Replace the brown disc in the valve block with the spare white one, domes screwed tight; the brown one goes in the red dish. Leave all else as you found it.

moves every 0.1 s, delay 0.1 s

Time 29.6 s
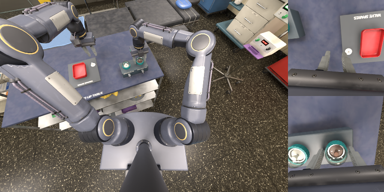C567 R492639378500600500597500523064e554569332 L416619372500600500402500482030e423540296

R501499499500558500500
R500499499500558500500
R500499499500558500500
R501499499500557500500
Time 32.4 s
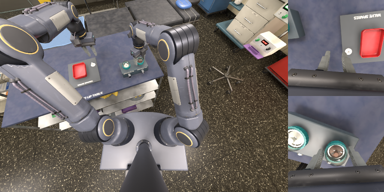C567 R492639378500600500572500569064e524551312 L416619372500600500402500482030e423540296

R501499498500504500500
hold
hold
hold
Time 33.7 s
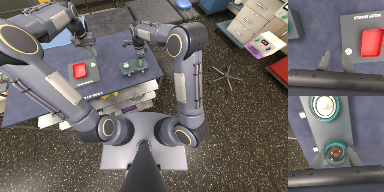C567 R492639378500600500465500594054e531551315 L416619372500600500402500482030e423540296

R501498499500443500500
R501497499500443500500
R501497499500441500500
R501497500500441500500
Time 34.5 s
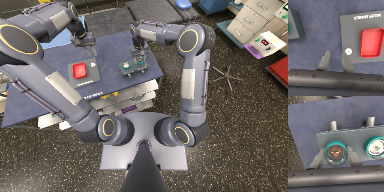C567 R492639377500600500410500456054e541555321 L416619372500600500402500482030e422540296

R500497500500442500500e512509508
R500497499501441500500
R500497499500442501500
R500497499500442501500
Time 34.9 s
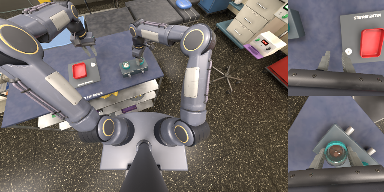C567 R492638377500600500473500404054e546558324 L416619372500600500402500482030e422540296

R500497499500443500500
R500496499500442500500
R500496499500441500500
R500496499500442501500
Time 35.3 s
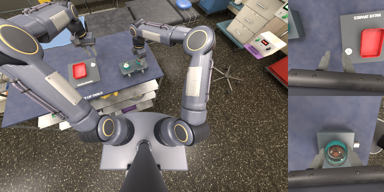C567 R492638378501600500553500415054e549561327 L416619372500600500402500482030e422540295

R500496499500443500500e508512508
R500496499500442500500
R500496499500443500500
R500496499500442500500
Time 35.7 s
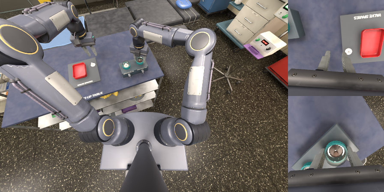C567 R492638378500600500598500483054e553565330 L416619372500600500402500482030e422540295

R500496498500443500500
R500496498500446500500
R500496498500460500500
R501496499500478500500
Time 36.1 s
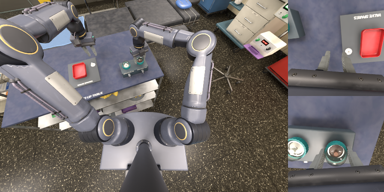C567 R491638377500600501582500558054e555569331 L416619372500600500402500482030e422540295

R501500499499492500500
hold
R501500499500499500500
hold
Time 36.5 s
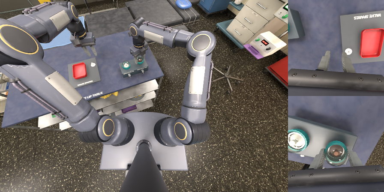C567 R491637378500600500574500567054e555570332 L416619372500600500402500482030e422540296

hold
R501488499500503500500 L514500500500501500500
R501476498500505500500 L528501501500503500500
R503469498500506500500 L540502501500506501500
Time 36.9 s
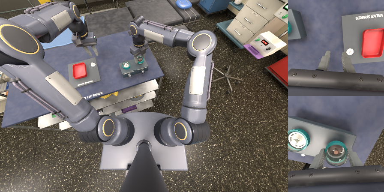C567 R492634378500600500576500566054e555569332 L420619372501600500401501483030e423540296

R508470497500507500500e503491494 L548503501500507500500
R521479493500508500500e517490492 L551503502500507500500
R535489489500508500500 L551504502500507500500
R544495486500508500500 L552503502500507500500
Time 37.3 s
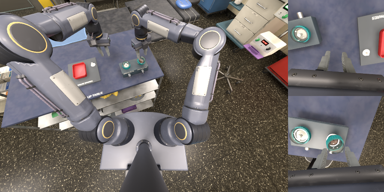C567 R497624376500600500582500557044e558564328 L439621374500600500400500493030e428540298

R534498489500506500500 L536502501500505500500
L516500500
hold
hold
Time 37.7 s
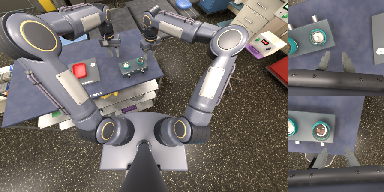C567 R508623373500600500586500551044e569559323 L451622374500600500400500499030e432540302

R496500501501499504526 L500499499
R492501502502498508500
R488501504502498512500
R484501505503497514500
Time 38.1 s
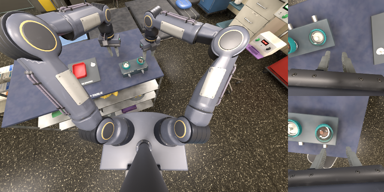C567 R505624374492600502585505553058e570560323 L451622374500600500400500499030e433540301

R483502506503497514500
R484502505503497514500
R486501504502497512500
R491500502502498509500
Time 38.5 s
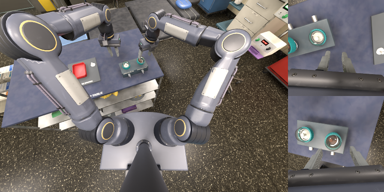C567 R499625376473596504580520557070e575563324 L451622374500600500400500499030e433540301

R495499501
hold
hold
hold
R497511499
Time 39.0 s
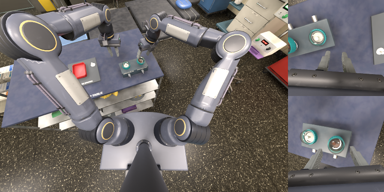C567 R497625377467594505578524558070e577565325 L451622374500600500400500499030e433540301

R493521500
R492525500
R493521500
R495516499
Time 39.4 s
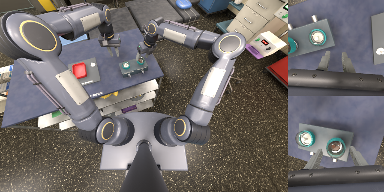C567 R495632377467594505578524558070e576567327 L451622374500600500400500499030e433540301

R496512499
R497506499
hold
hold
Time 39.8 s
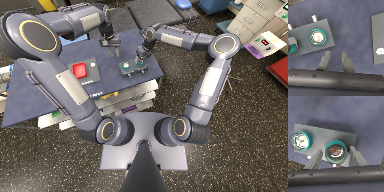C567 R493637377467594505578524558070e574569329 L451622374500600500400500499030e433540301

R501499499500500500474
hold
hold
hold
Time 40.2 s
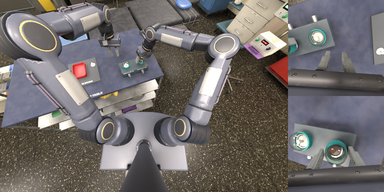C567 R493637377467594505578524558056e574569329 L451622374500600500400500499030e433540301

hold
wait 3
R502488499
R504477499 L502500499
R507471498500501500500 L512500499500502500500
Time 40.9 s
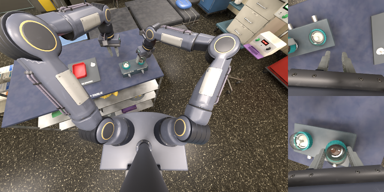C567 R493636377467594505578524558055e575569328 L451622374500600500400500499030e433540301

R511473496500502500500 L525501500500504500500
R521482493500505500500 L537502502500505500500
R531491490501508500500 L544503502500506500500
R538497488501510499500 L548504502500507500500
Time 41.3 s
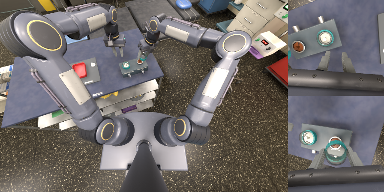C567 R498626376468594506580524555055e578564323 L460622375500600500400500503030e436541304

R541500487501510499500e528489474 L548504502501507500500
R541503487501510499500e527490474 L546503502501507500500
R539503488501510499500 L543503502501506500500
R533501489501508499500 L536502501500505499500
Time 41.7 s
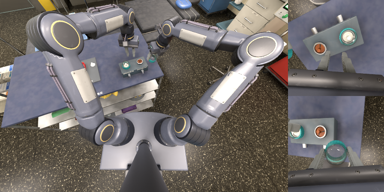C567 R514626372470595513587522544055e589558312 L480624377500600500401500514030e445544310

R526501491501506499500 L526502500500504499500
R515500494 L513500500
R505500497500502500500
L499499500
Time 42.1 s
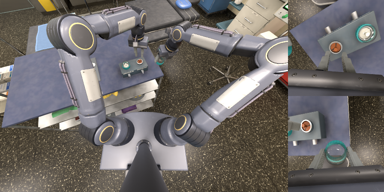C567 R525627369472595517591521536055e595554304 L491625378500600500402500519030e451546313

hold
R499499499
hold
R499499500
R498499500 L498500498
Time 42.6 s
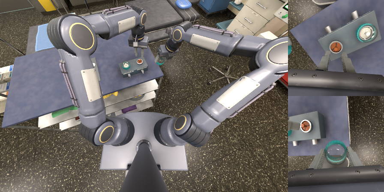C567 R526627369472595517591521535055e595554304 L491625378500600500402500519030e451546313

hold
L498499499
hold
hold
L500511499
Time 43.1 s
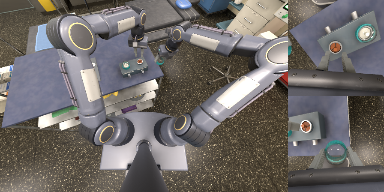C567 R525627369472595517591521535055e595554304 L491625378500600500402500519030e451546313

L501522499
L501524499
L500517500
L500513499
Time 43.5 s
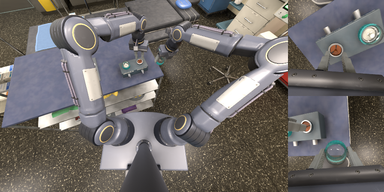C567 R525627369472595517591521535055e595554304 L491632378500600500402500519030e451548315

L499512498
L500507499
hold
L500499499
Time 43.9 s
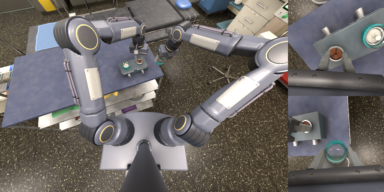C567 R525627369472595517591521535055e595554304 L491637378500600500402500519030e452549316

L499500498500500500479
hold
L499499499
hold
hold
